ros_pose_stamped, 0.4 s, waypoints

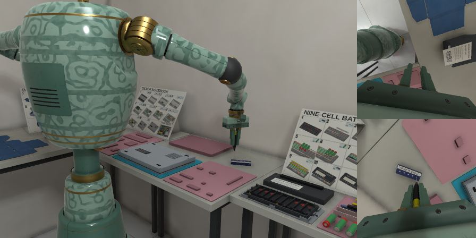R 449 -460 99, 0 -1 -100, -73 68 -1, 14. L 264 386 199, 1 0 -100, 76 64 1, 22. Base. Camera -842 -786 506, 88 42 -22, 43 -90 1
right_pose: {position: {x: 0.4494, y: -0.4596, z: 0.0992}, orientation: {x: 0.397, y: -0.918, z: 0.003, w: 0.001}}
right_gripper: {position: 0.0138}
left_pose: {position: {x: 0.2643, y: 0.3865, z: 0.1992}, orientation: {x: 0.421, y: 0.907, z: 0.002, w: 0.003}}
left_gripper: {position: 0.0222}
base: {forward: 0.0000, left: 0.0000, turn_left: 0.000}

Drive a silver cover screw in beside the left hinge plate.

right_pose: {position: {x: 0.4498, y: -0.4598, z: 0.1025}, orientation: {x: 0.397, y: -0.918, z: 0.003, w: 0.000}}
right_gripper: {position: 0.0004}
left_pose: {position: {x: 0.2644, y: 0.3867, z: 0.1991}, orientation: {x: 0.421, y: 0.907, z: 0.002, w: 0.003}}
